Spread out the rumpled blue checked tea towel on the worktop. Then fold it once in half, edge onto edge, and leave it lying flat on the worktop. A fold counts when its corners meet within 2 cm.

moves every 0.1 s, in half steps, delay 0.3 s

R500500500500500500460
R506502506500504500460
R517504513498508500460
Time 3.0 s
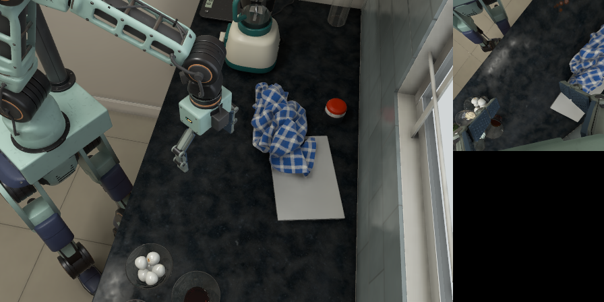C556 R491704390500600500568500573138e411604410

R532510524496516500460
R545514537496522500460
R557516546496528500460
R564518552494532498473
R568520554494534498500
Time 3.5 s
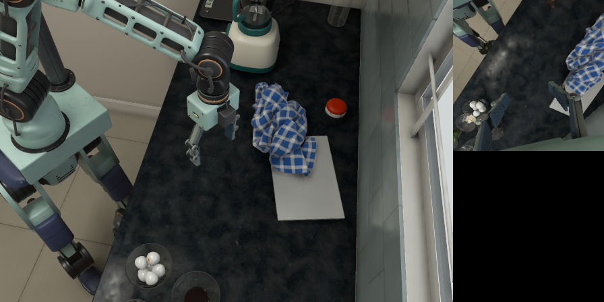C556 R498705395499600498576502565083e417606411

R568518556494534498500
R568518554494534496500
R568520554494534496500
R568520554494534496500
R568520554494534496500
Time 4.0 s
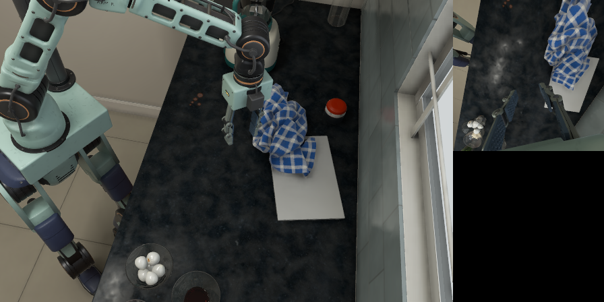C556 R516710410498600492593505537056e433615418

R566518554494534494500
R568520554494534494500
R566520552494532494500
R561518546496528494500
R547512537496522496500
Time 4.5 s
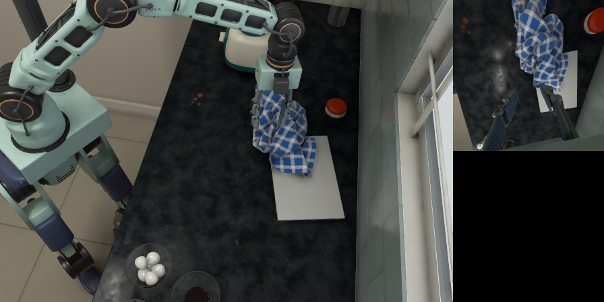C556 R535716425497599486600503505056e450631428

R534508526496516496500
R521506515498510496500
hold
hold
hold
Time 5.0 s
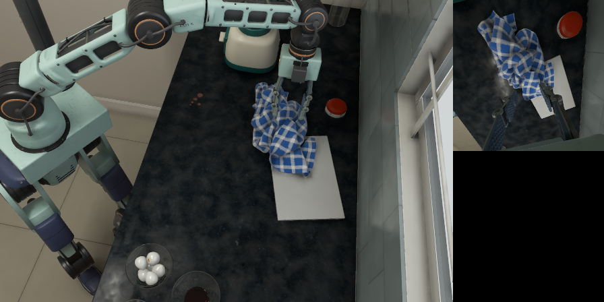C556 R546719434497598482599500485056e461649434

R500502502502500500490
R506510502506500500500
R512522499512502497500
R516536499518504497500
R518544501522504497500
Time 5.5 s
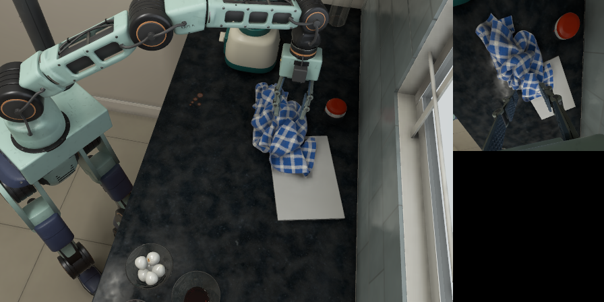C556 R547720434497599484599500485047e461649433

R516542501518502497500
R510534501512502497500
R504530504
R502532500
R502530500
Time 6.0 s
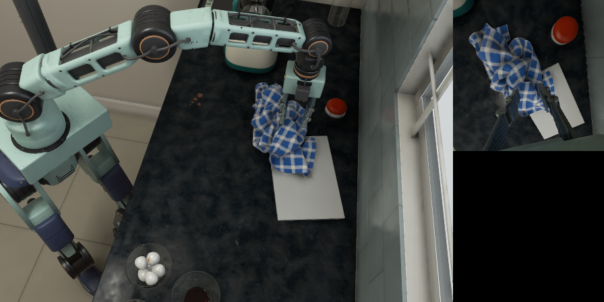C556 R551730434500600500598500482046e464652427

R502526500
R500514500
hold
hold
hold
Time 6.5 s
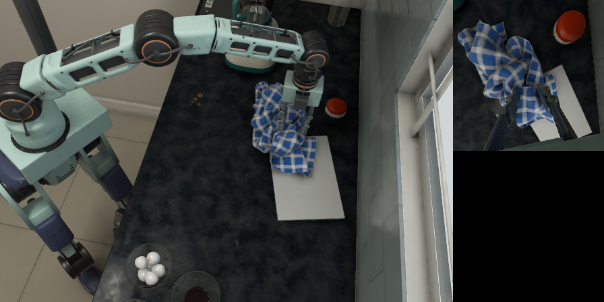C556 R551737434500600500598500482046e464654427

R502502500500500500460
R500500500500500500460
R500500498500500500460
R500500500500500500464
R500500500
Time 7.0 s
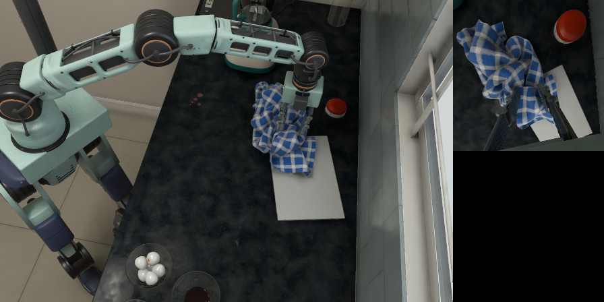C556 R551737434500600500598500482036e464653427

hold
hold
hold
R500492498
R498474496500502500500
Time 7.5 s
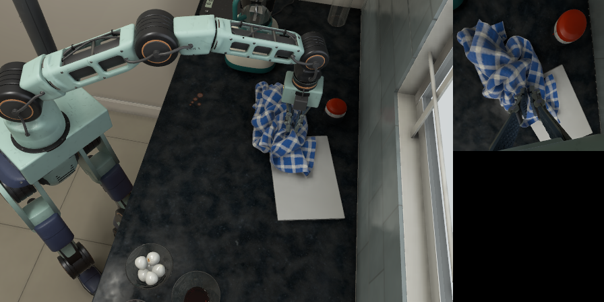C556 R551737434500600500598500482002e464653427

R491450491500506500500
R483428485500510500500
R470418474500512500500
R455416461500512500500
R449422453500512502500
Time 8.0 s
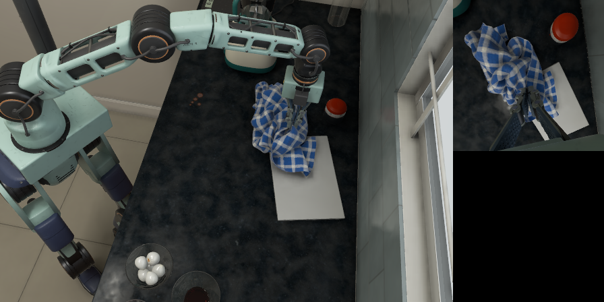C556 R549727432500600500597500477002e462647426

R447428453500512502500
R457444463500510502500
R468458472500508502500
R483478483
R494492494
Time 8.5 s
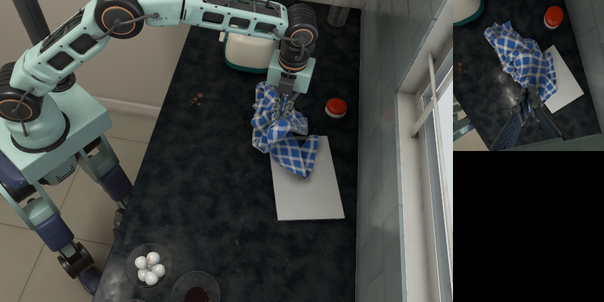C556 R536707421501600501594499467002e448628422

hold
hold
hold
hold
hold
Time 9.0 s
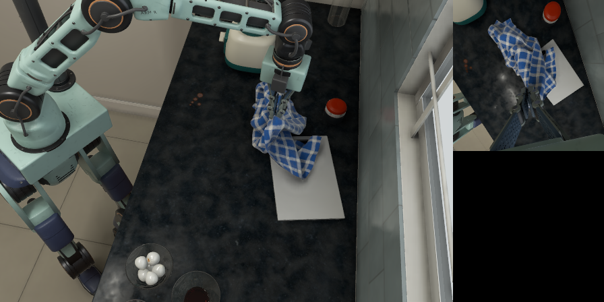C556 R534704419500600501594500465002e446626421

hold
R492494499500494500500
R482486497500488500500
R470474496500480498500
R460468495500472498500
R453464493500468496500
R451462493497466492500
R450462495497466488500
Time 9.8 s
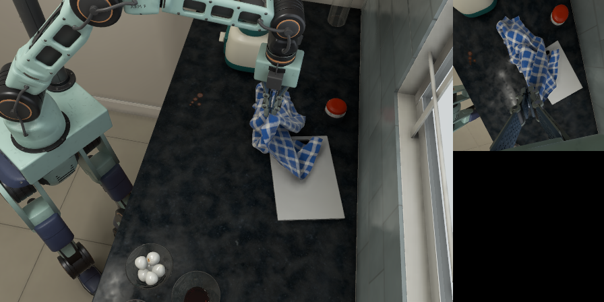C556 R528699418501600501598499480002e440619420

R450464495497466490500
R451462493498466500500
R453462493499466508500
R455468491499466512500
R453470489499466512500
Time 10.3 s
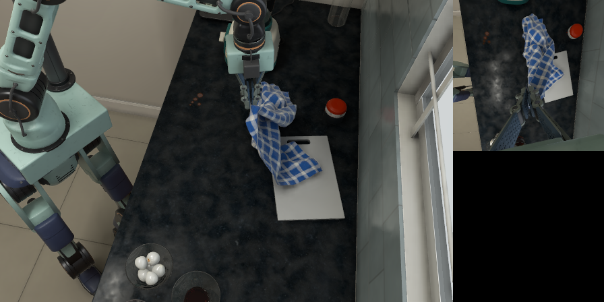C556 R514689416508600500599492512002e421608418

R453472489499464508500
R451476487498464504500
R449482485500464502500
R449486483500462502500
R449490481500462502500
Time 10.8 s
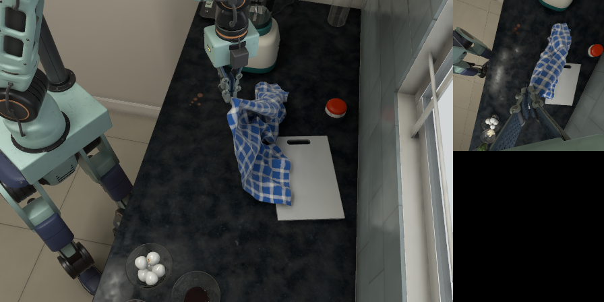C556 R501681414501600500590499545002e413604416

R451494479500464500500
R450498477500464500500
R450504475498462502500
R450508473498462502500
R450512471500462500500
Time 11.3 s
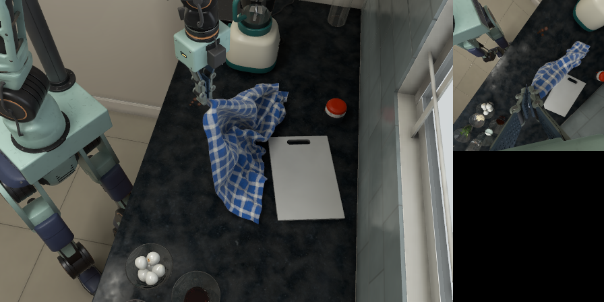C556 R487678408501600501568499573002e399600416

R450516469500464500500
R450522467500464500500
R454526467498464500500
R454528467498462502500
R456530467500462502500
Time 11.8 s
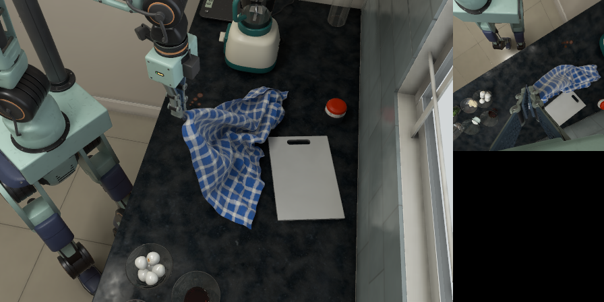C556 R473683400501600501538499592002e387599417

R458532465500462500500
R460534467498462500500
R462538466498462500500
R464544464500464500500
R463552460500466500500
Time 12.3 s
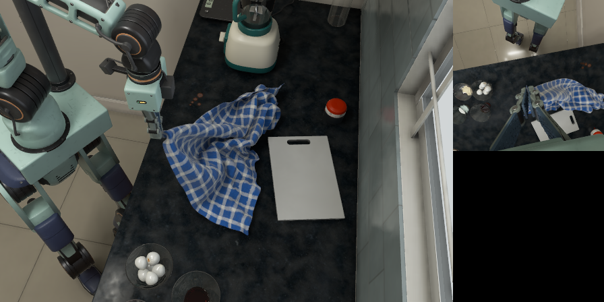C556 R461691391500600501503499600002e380599418

R461566455498470500500
R460580449498474500500
R466590446498474500500
R475592450498474500500
R479596451498474500500
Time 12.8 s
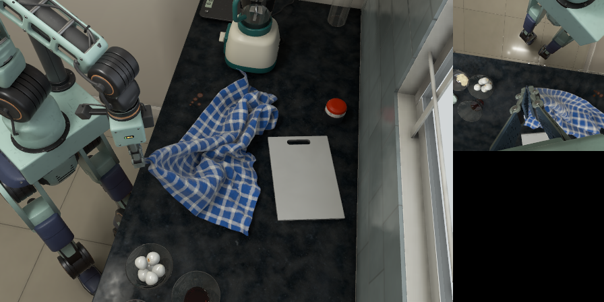C556 R450708379500600501473499596002e381599417

R483592451498476500500
R483588455498478500500
R483582459500478500500
R488562469500482498500
R493540478498490498500
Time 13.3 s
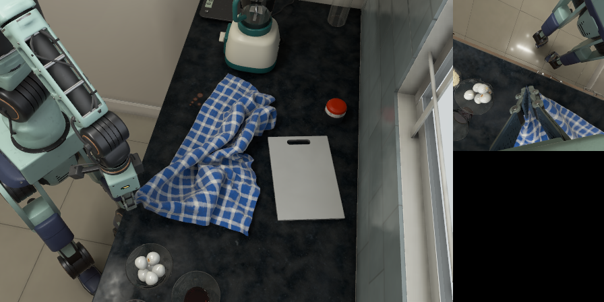C556 R444734366499600501452499588002e399601407

R495520490498494500500
hold
hold
hold
hold
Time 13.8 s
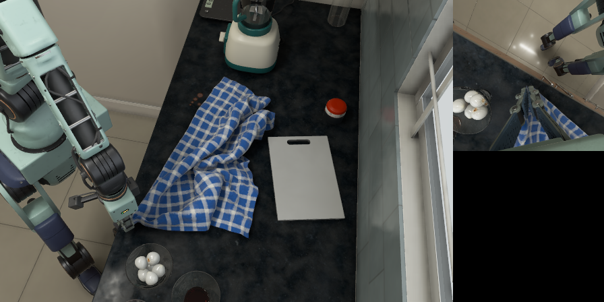C556 R442744361500600501443499582002e408604401

hold
R495508488
R488518477
R486522473498500498500
R486520475498500498532
R491512487
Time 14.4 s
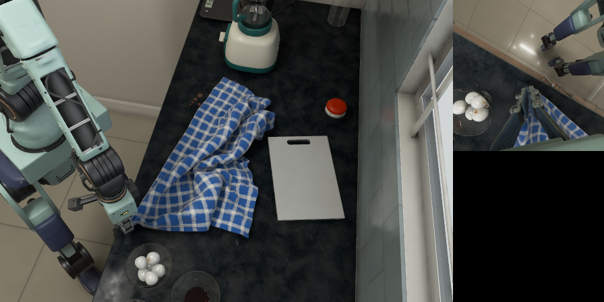C556 R441746358500600501444499583002e409605399

hold
hold
R498500500
hold
R500498500
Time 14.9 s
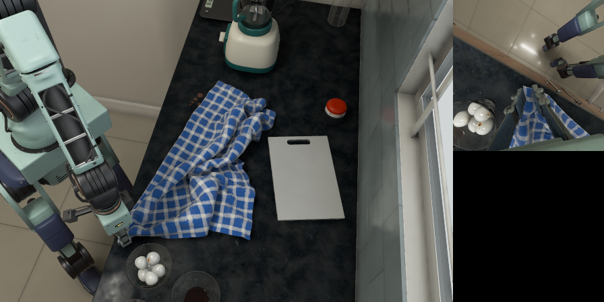C556 R439749355500600500444500583034e410606396

R500484502500498500500
R500466500500494500500
R500442500500488500500
R504422500500484500500
R520414501500480500500
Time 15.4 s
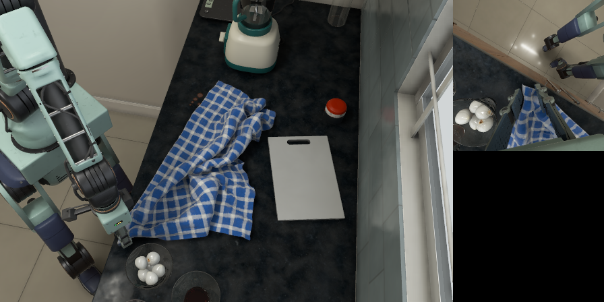C556 R439745355501600500442501581035e407605398

R542416503500476502515
R571440505500476502500
R595466508500476500500
R607484507502478500500
R607492507502478500500e565520486
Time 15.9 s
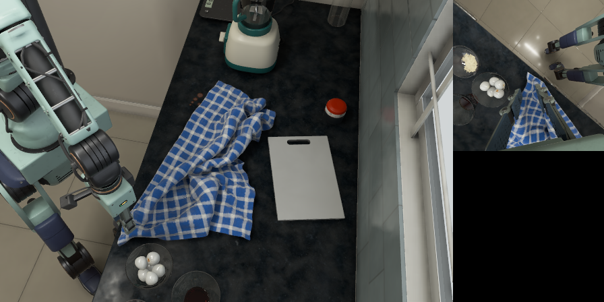C556 R447724356500600499427501569042e398601406

R605496509500478500500
R609498511500478498500
R607502511500480498500
R605506511500480498500
R603512511500480498500
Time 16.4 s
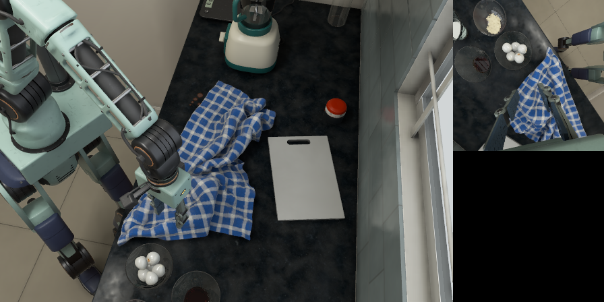C556 R477721358500600500414500552050e415607402

R601516513500480498500
R593520514500480498500
R583520514500482498500
R563516510500488498500
R542512505500492498500
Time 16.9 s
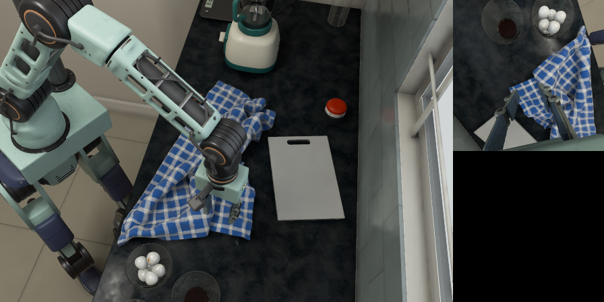C556 R504725361499600500406499534050e434618397

R520506503
hold
hold
hold
R502504498500504498484
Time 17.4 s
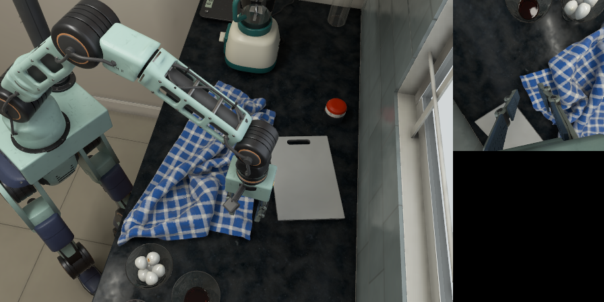C556 R515728363500600500404500527050e441624396

R502508496500510500500
R501514492500520500500
R503520492500526500500
R505524492500530500500
R507524491500532500500
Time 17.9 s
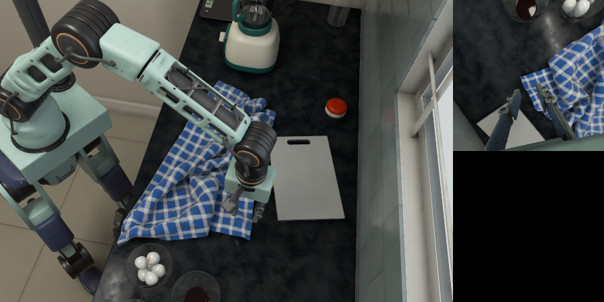C556 R515729362500600500406500535034e441625396

R505526490500534500500
R505526488500534500500
R505526490500534500500
R505526490498534500500e517516509
R503524490500532500500e517514509
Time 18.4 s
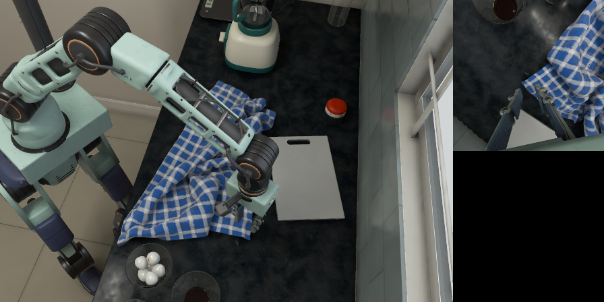C556 R516736359500600500422500562034e445629395

R503524492500528500500e514514503
R503530492500520498500
R502536498500510498500
R502534498500504500500
R500530500
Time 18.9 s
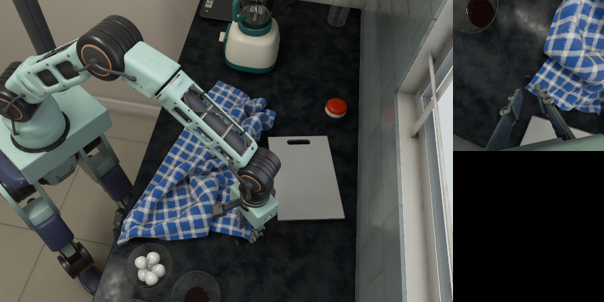C556 R517744356500600500442500581034e450633396

R500526500
R500518500
R500510500
hold
hold
